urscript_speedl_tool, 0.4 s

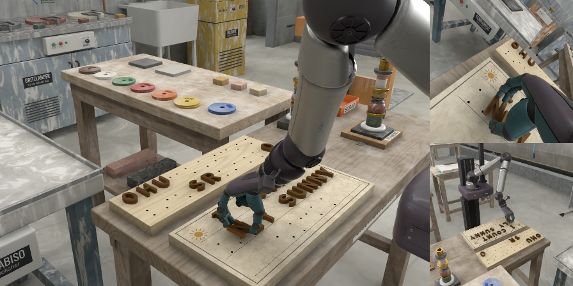R 61 538 737, 0 100 0, -86 0 50, 42, tips 15 18 124, 24 76 125, 6 73 125, -10 43 56, -22 42 51. Base. Camera 601, 0 43 90, 100 -1 0

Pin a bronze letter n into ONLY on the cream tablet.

speedl(in_tool([0.000, -0.001, 0.023, 0.00, 0.00, 0.00]), a=5)
rq_move(184)
set_thumb([0.000, 0.000, 0.000])
set_index([0.000, 0.000, 0.000])
set_middle([0.000, 0.000, 0.000])
set_ring([0.000, 0.000, 0.000])
set_little([0.000, 0.000, 0.000])
set_base([0.000, 0.000, 0.000])
